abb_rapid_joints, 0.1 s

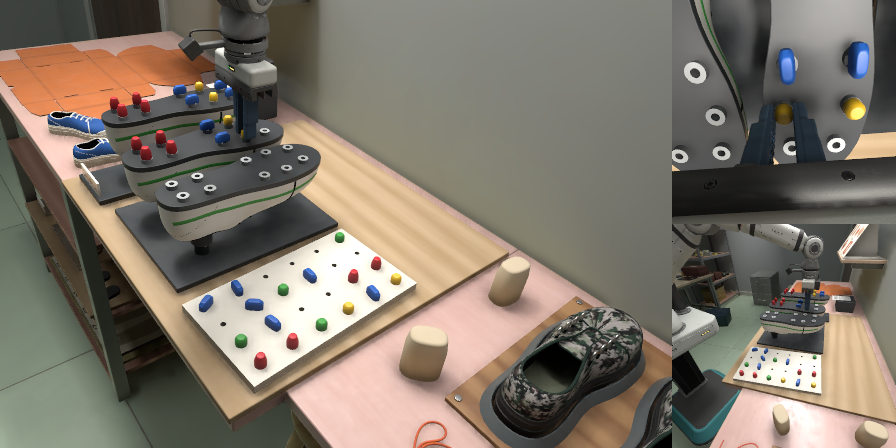R joints -36 46 64 0 69 19, 609 392 165, 0 0 -100, -29 96 0, 15. Torso joints 464. Camera 407 -384 558, 36 72 -59, 92 -39 9
MoveAbsJ [-35.5,46.3,64.5,0.1,69.4,18.9], vmax, fine, tool0;
g_MoveTo 14.7;
Set_torso [464.4];

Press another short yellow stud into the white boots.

MoveAbsJ [-35.5,46.1,64.4,0.1,69.5,18.9], vmax, fine, tool0;
g_MoveTo 29.7;
